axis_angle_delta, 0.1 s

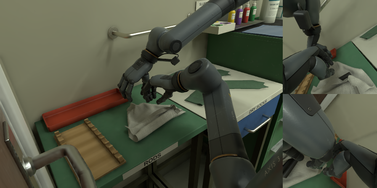R 620 68 73, 22 -4 -98, 16 99 -1, 44, tips 17 17 124, 26 77 124, 6 77 125, -15 77 121. L 543 39 71, 38 4 -92, -92 -8 -39, 11, tips 17 -35 123, 25 -61 124, 6 -62 125, -14 -61 121. Camera 125 480 425, 66 -58 -48, -69 -72 -7

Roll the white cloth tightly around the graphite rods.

right position: 0.0 0.0 0.0; gripper: 4.4; thumb: 0.0 0.0 0.0; index: 0.0 0.0 0.0; middle: 0.0 0.0 0.0; ring: 0.0 -0.1 0.0
left position: 0.0 0.0 0.0; gripper: 1.3; thumb: 0.0 0.3 0.1; index: 0.0 -0.1 0.1; middle: 0.0 0.0 0.1; ring: 0.0 -0.2 0.0
